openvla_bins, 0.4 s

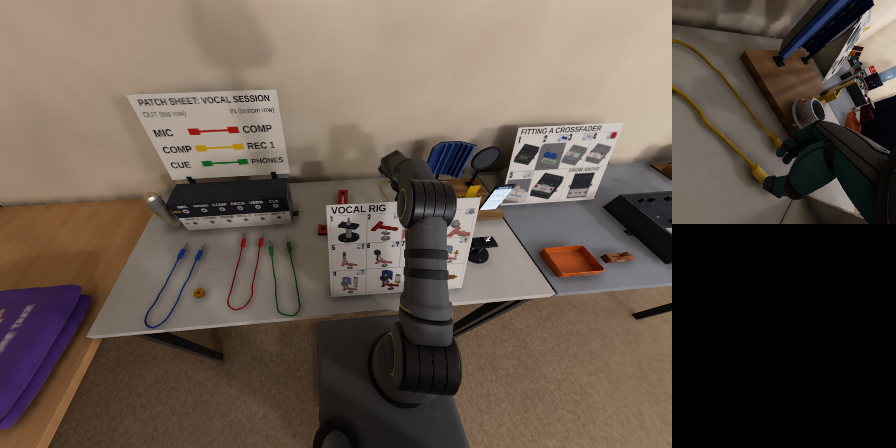R 247 -59 844, -15 73 66, 97 -3 25, 28, tips 13 19 105, 18 59 105, 3 60 105. Base. Head -5 52. Camera 700, 0 -61 -79

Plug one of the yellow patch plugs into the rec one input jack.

130 148 141 125 121 126 88 128 128 128 128 128 128 128 128 128 128 128 128 128 128
